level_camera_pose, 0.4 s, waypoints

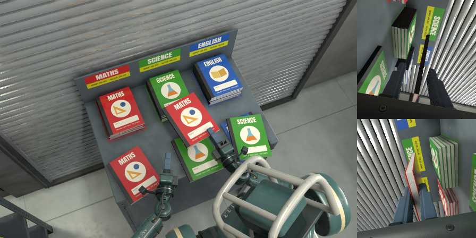R 150 1294 587, -52 -3 85, -2 100 2, 12. L -18 1303 478, 6 10 99, 6 -99 10, 36. Base. Camera 2302, 2 90 45, 100 -2 0
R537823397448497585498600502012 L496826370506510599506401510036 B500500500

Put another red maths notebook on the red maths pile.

R528822399444499583500600501000 L514823374485501599501400501036
